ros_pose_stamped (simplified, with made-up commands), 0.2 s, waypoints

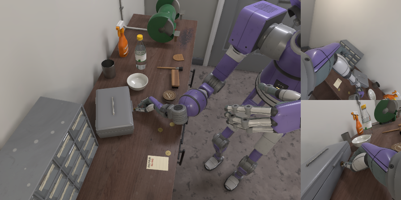R 496 -398 28, 68 -48 -56, -52 -85 10, 0, tips 31 43 122, 19 55 124, 6 44 74, -10 40 66. L 490 29 499, -5 -90 -44, -100 4 2, 96, tips 15 12 123, 21 -106 124, 4 -106 125, -13 -107 122. Camera 850 127 858, -40 -50 -77, -78 63 0
right_pose: {position: {x: 0.4963, y: -0.3978, z: 0.0275}, orientation: {x: 0.856, y: -0.217, z: 0.438, w: 0.170}}
right_gripper: {position: 0.0000}
right_thumb: {thumb_x: 0.0315, thumb_y: 0.0432, thumb_z: 0.1225}
right_index: {index_x: 0.0189, index_y: 0.0554, index_z: 0.1241}
right_middle: {middle_x: 0.0064, middle_y: 0.0435, middle_z: 0.0739}
right_ring: {ring_x: -0.0102, ring_y: 0.0405, ring_z: 0.0661}
left_pose: {position: {x: 0.4898, y: 0.0290, z: 0.4994}, orientation: {x: 0.590, y: -0.609, z: 0.362, w: 0.388}}
left_gripper: {position: 0.0960}
left_thumb: {thumb_x: 0.0150, thumb_y: 0.0120, thumb_z: 0.1231}
left_index: {index_x: 0.0211, index_y: -0.1056, index_z: 0.1242}
left_middle: {middle_x: 0.0040, middle_y: -0.1062, middle_z: 0.1253}
left_ring: {ring_x: -0.0126, ring_y: -0.1069, ring_z: 0.1215}

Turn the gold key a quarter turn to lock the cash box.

right_pose: {position: {x: 0.4949, y: -0.3993, z: 0.0273}, orientation: {x: 0.855, y: -0.220, z: 0.437, w: 0.170}}
right_gripper: {position: 0.0068}
right_thumb: {thumb_x: 0.0450, thumb_y: 0.0247, thumb_z: 0.1225}
right_index: {index_x: 0.0180, index_y: 0.0624, index_z: 0.1241}
right_middle: {middle_x: 0.0064, middle_y: 0.0435, middle_z: 0.0740}
right_ring: {ring_x: -0.0102, ring_y: 0.0405, ring_z: 0.0662}
left_pose: {position: {x: 0.4896, y: 0.0287, z: 0.4993}, orientation: {x: 0.590, y: -0.609, z: 0.362, w: 0.388}}
